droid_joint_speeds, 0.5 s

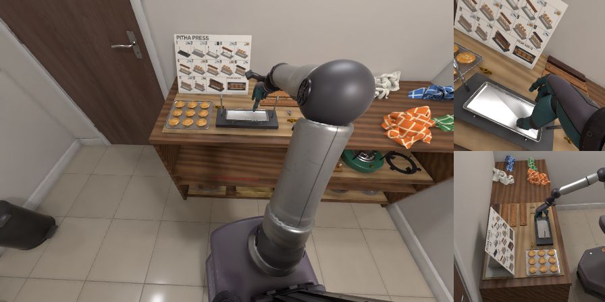R joints 23 27 9 86 18 31 -12, 645 -102 112, 5 22 -98, 98 -21 0, 47, tips 15 4 125, 15 88 125, 6 44 74, -10 40 66, -22 39 60. Torso joints 542. Base. Camera 16 141 600, 60 -11 -80, -17 -98 0

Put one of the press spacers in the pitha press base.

[0.66, 0.14, 0.22, -0.20, 0.38, 0.44, -0.69, 0.77, 0.000, 0.030, 0.000, 0.000, -0.027, 0.000, 0.000, 0.000, 0.000, 0.000, 0.000, 0.000, 0.000, 0.000, 0.000, 0.000, 0.000, 0.000, 0.000]
